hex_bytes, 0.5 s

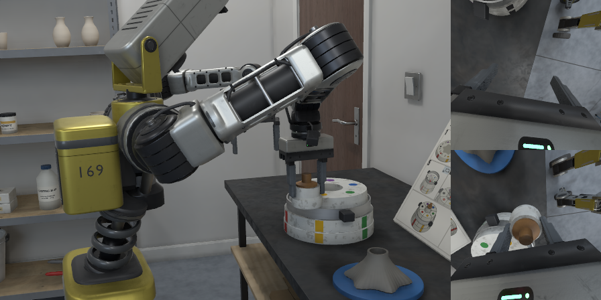R 169 319 1103, 0 100 0, -97 0 -24, 57. L 75 284 1431, 2 100 -5, -98 1 -18, 110. Base. Camera 464, -1 20 98, 100 4 0

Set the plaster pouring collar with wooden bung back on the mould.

49056575880580180D9A4800800800800800800000800800800
